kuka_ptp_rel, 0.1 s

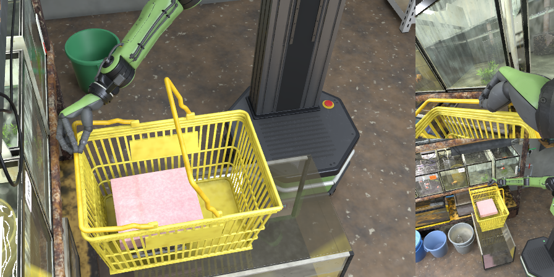R joints 7 56 37 -4 122, 440 -783 789, 78 -13 -61, -5 -99 14, 0, tips 14 37 124, 20 46 124, 4 58 126, -13 50 121. Torso joints 639. Camera 1329 -681 1799, -64 16 -75, 21 98 3

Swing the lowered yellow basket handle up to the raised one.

PTP_REL {A1 -5.80, A2 3.45, A3 7.47, A4 -5.19, A5 5.13}
SET_middle({middle_x 0.5, middle_y -1.1, middle_z 0.3})
